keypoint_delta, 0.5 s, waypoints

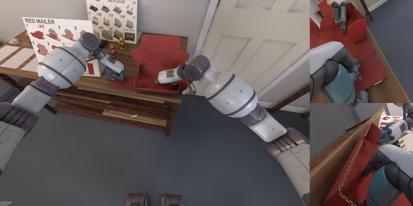R 65 545 496, 3 87 48, -99 -2 11, 46, tips 16 13 152, 20 103 154, 9 54 92. L -225 568 537, -4 100 -1, -99 -4 12, 5, tips 24 -24 133, 29 -44 90, 9 -54 93. Base. Camera 1345, 0 84 54, 100 0 0

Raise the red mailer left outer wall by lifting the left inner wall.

R502513503502503498493502497t505499501i501502500m500500500 L510503499500499499500499499t500500500i500500500m500500500 B500500500
